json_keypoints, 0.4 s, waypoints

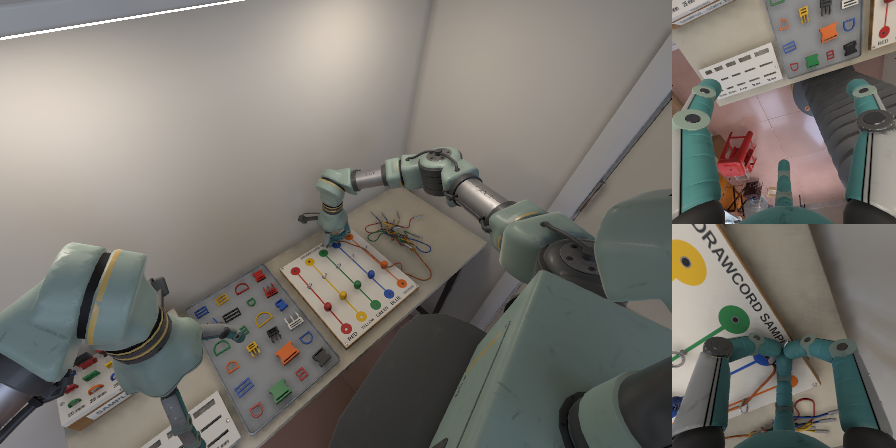R 572 -347 776, 3 -1 -100, 30 -95 2, 4, tips 0 -12 132, 7 5 133, -7 5 133. L 405 171 1070, 0 0 -100, 0 -100 0, 142, tips 0 82 147, 71 -41 147, -71 -41 147. Base. Camera 159 149 1537, 43 -54 -73, -78 -62 -1
{"right": {"points": [568.3, -345.9, 895.8, 568.9, -335.4, 775.7, 576.0, -357.9, 776.1], "thumb": [0.0, -12.3, 132.4], "index": [6.6, 5.0, 132.5], "middle": [-7.5, 4.8, 132.6]}, "left": {"points": [405.0, 171.1, 1190.5, 404.8, 90.2, 1070.4, 404.7, 252.3, 1070.5], "thumb": [0.0, 82.0, 146.6], "index": [71.1, -41.1, 146.5], "middle": [-71.1, -41.0, 146.5]}, "base": [0.0, 0.0, 0.000]}

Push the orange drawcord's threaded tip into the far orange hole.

{"right": {"points": [568.2, -345.7, 895.3, 567.0, -329.9, 775.1, 577.6, -363.1, 775.6], "thumb": [0.0, -17.9, 132.4], "index": [11.1, 8.3, 132.5], "middle": [-12.0, 8.0, 132.5]}, "left": {"points": [405.2, 171.0, 1190.4, 404.9, 90.1, 1070.3, 404.8, 252.2, 1070.5]}}
